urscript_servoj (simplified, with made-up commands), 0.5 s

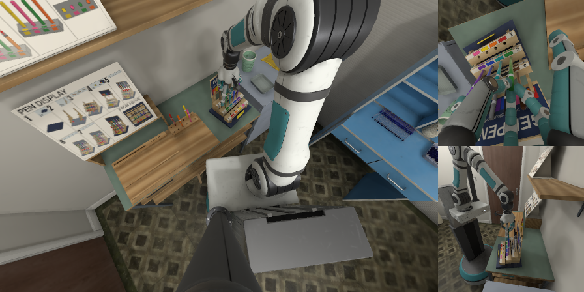R joints -8 18 112 1 48 -43, 548 76 1093, 4 2 -100, 63 78 4, 6, tips 0 -10 147, 90 -29 145, 7 9 147, -7 9 147, -89 -29 145. Torso joints 786. Base. Camera -2 181 1706, 36 -4 -93, -11 -99 0
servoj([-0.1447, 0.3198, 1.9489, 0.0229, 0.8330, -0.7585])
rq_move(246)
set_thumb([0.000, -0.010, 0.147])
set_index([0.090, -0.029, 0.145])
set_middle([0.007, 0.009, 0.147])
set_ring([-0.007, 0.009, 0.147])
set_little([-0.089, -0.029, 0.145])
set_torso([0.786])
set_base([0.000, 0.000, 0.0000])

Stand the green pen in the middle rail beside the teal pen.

servoj([-0.1448, 0.3311, 1.9539, 0.0232, 0.8164, -0.7584])
rq_move(255)
set_thumb([0.000, -0.001, 0.142])
set_middle([0.002, 0.004, 0.143])
set_ring([-0.002, 0.004, 0.143])
